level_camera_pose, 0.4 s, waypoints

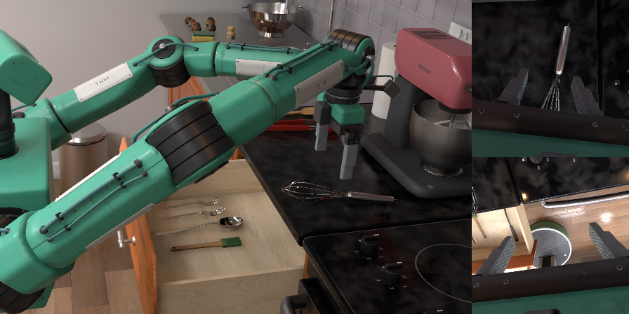R 214 511 1036, 0 100 0, 26 0 -96, 110. L 305 614 1311, 39 92 1, 3 0 -100, 64. Camera 1649, 2 45 89, 100 -6 0
R553628509500600500526500404110 L576653578539592501503500400064

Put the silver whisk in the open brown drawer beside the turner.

L586664571545590500501500400060
